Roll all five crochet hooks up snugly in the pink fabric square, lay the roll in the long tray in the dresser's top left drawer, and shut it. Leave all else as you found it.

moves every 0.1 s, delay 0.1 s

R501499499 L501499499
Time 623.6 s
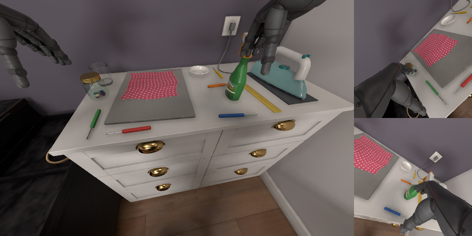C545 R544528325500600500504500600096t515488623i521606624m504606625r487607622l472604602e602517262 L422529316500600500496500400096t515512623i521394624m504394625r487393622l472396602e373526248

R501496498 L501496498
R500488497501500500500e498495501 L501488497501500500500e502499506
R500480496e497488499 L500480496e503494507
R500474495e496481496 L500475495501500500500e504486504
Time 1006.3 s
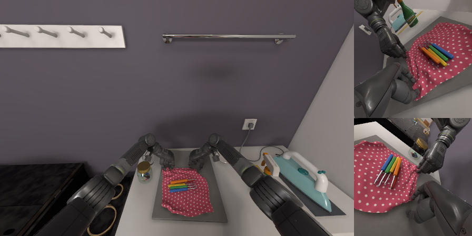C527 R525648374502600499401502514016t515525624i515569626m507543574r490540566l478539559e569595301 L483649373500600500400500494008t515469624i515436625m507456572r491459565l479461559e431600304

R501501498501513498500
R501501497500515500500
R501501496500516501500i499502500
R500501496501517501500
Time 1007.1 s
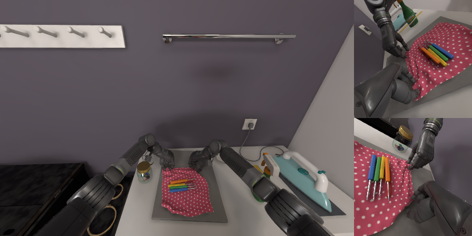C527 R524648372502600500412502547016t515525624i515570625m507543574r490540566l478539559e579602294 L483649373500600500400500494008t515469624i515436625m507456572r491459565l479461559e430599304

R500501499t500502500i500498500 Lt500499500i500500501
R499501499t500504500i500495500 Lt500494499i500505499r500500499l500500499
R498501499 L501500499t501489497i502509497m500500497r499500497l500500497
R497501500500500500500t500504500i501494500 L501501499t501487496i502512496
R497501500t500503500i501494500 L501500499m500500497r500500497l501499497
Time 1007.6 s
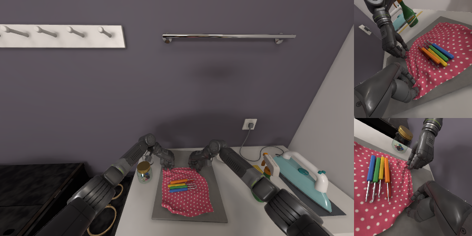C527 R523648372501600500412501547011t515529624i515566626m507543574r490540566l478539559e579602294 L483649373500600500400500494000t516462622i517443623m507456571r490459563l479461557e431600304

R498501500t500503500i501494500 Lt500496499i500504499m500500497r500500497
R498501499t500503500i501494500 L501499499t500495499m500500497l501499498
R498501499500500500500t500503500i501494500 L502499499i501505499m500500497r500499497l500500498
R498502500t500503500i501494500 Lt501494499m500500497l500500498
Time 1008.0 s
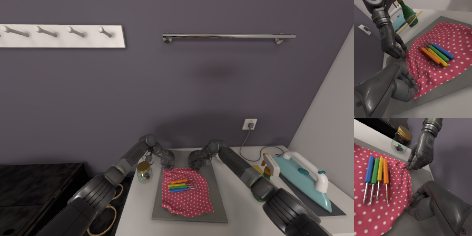C527 R522648373501600500412501547004t515532624i516559626m507543574r490540566l478539559e578602294 L484649373500600500400500494000t516459622i517445623m507456567r490459560l479460554e431600304

R498502500t500504500i501494499 L502499499t501494498i501506498m500500497r500499497l500500498
R498502500i501494499 Lt501493498i501507498l500499498
R498502500t500504500i501494499 L502500499m500499498r500499498
R499501499t499504500 Ll500499499
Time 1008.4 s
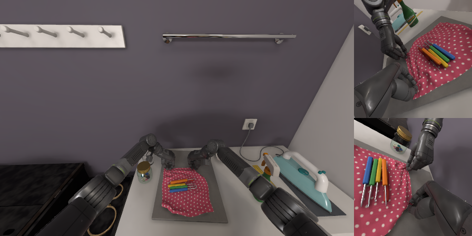C527 R521649374501600500412501547000t516536624i517553626m507543574r490540566l478539559e577602295 L484649373500600500400500494000t516460622i517445623m507456564r490458557l478459551e432599304

R500501498500500500500t499504500i500496499 Lt500492497
Rt499505500i500496499 L501500499i501507497
Rt500506500 Lr499499500
R500498498t500507500 L501497498
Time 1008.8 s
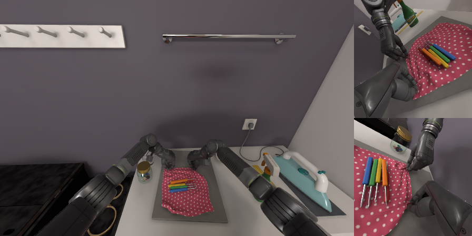C527 R521648374501600500412500548000t515538625i517552626m507543574r490540566l478539559e576602295 L485649373500600500400500494000t516460622i517445623m507455563r490458556l478458551e432599304

R500496498t500508499 L500494498
R501492497t501508497i501493498m500500499r500500499 L499491498
R501488497t501514495i502487496m500500497r500500497l501501498 L498488497
R501487496t502518493i503483493e507494501 L498487495
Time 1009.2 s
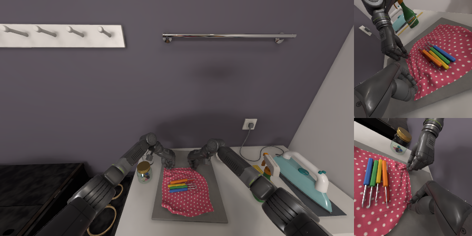C527 R521647373501600500412501548000t514539626i517552626m507543574r490540566l478539559e577602294 L485647372500600500400500494000t516460622i517445623m507455563r490457556l478458551e431599303

R501489495t502519493m500500497r500500497l501501497 L498489495
R501493497t502521493i503483493m500500497r500500497 L499494497
Rm500500497r500500497l500500498 L499497499500501500500
Rm500500497r500500497l500500498
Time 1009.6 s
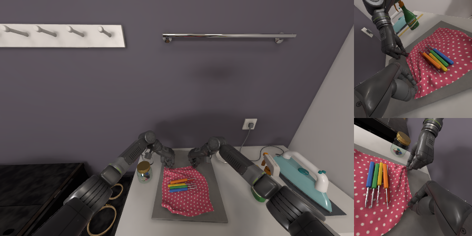C527 R521643372501600500412501547000t507543624i518545624m507543570r490540562l479540556e580600294 L484643371500600500400500494000t516460622i517445623m507455563r490457556l478458551e428599303

R500499499i502489495m500500497r500500497l500500498
Rm500500497l500501498
Rm500500497r500501498l500501498
Rm500500497r500501498l500501498
R501498498m500500497 L500498498
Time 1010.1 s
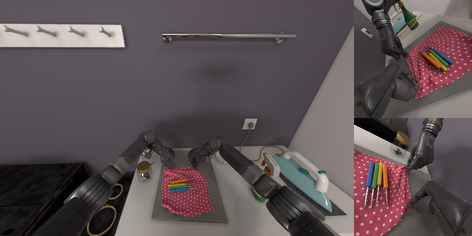C527 R521643372501600500412501547000t508548623i519539621m506544567r490540558l478541553e580600294 L484643371500600500400500495000t516460622i517445623m507455563r490457556l478458551e429599303

R504495497499500499500m500500497r500501499l500501499 L500495496
R508491495498500497500 L499491494
R511489495498500496500m500500498r500501499 L498489493
R510490495498500496500r499501499 L499490493
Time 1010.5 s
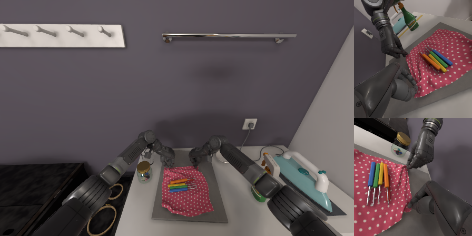C527 R523641371503600499412503547000t508548623i519539621m506545564r490541557l478542551e581599294 L484641370500600500400500495000t516460622i517445623m507455563r490457556l478458551e427599303

R506494496r499501499 L499494495
Rr500501499
hold
R500499500r500501500
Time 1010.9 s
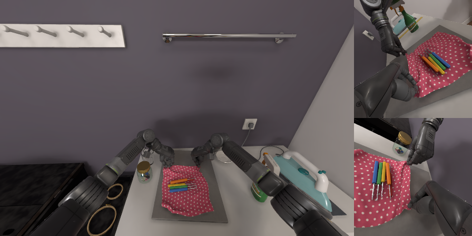C527 R526639369506600497412507547000t508549622i519539621m506546564r490542556l478542551e583597295 L484639369500600500400500495000t516459622i516445623m507455563r490457556l478458551e425600303

L500499499
R500497498 L501498498
R500493493499501499500 L503494493
R501488487498502497500 L506489487e491500496
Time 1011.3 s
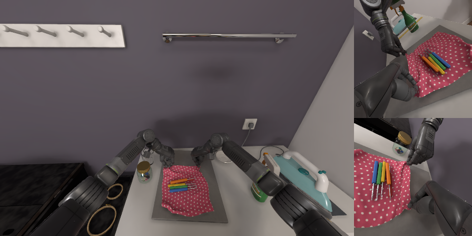C527 R526639369506600497412507547000t508549622i519539621m506546564r490543556l478542551e583597295 L484639369500600500400500495000t516459622i516445623m507455563r490457556l478458551e425600302

R501487483498503496500 L506487482501499499500
R500489481498503497500 L504488480
R500492479498502497500 L502491478500499500500
R500494479499502498500 L501492478499499500500
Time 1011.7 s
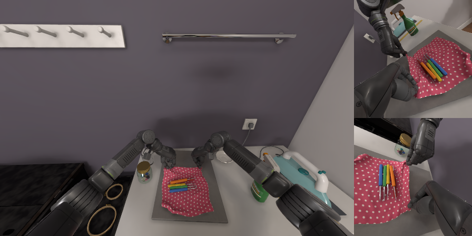C527 R527634363510599494414512550000t508549622i519539621m506546564r490543556l478542551e586596293 L486634362500600501400501494000t516459622i516445623m507455563r490457556l478458551e420601300

R500496479499502499500 L501495478499499500500
R500497479499502499500 L500497478500498500500
R500500479499502499500 L500500477500498500500
R499504479 L499503478500498500500
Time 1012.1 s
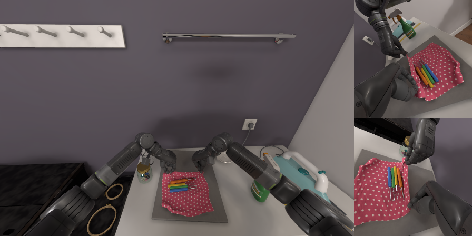C527 R527633355513599492416515553000t508549622i519539621m506546564r490543556l478542551e591598290 L486632353500600501400500492000t516459622i516445623m507455563r490457556l478458551e415605297

R500505480 L500505479500498500500
R500505483 L499506482499498500500
R500503490 L500504489
L500500496
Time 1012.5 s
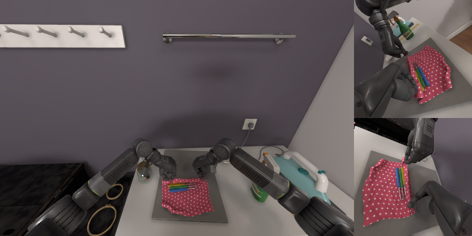C527 R527635347513599491417515554000t508549622i519539621m506546564r490543556l478542551e595600286 L486634345500600501401500489000t516459622i516445623m507455563r490457556l478458551e410609292

L500499499
hold
hold
hold
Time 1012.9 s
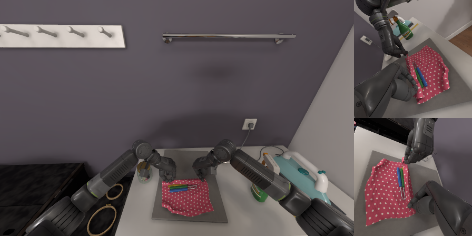C527 R527636346513599491417515554000t508549622i519539621m506546564r490543556l478542551e596600286 L486635344500600500401500488000t516459622i516445623m507455563r490457556l478458551e410609292

R499500495504498498500 L500500495505499500500
R498501490508496495500 L500502490510499501500
R498503486511494493500 L499503486513498502500
R498504485512492493500 L499504484514498502500
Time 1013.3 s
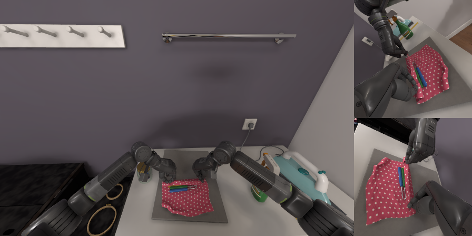C527 R527636344516599497416515552000t508549622i519539621m506546564r490543556l478542551e597601285 L486636342499600507401500487000t516459622i516445623m507455563r490457556l478458551e408610289

R498506486513491493500 L500506484514499502500
R498506487513492493500 L500506486514499502500
R499504489510494495500 L500505489511499501500
R499502492506496497500 L501504491508499501500
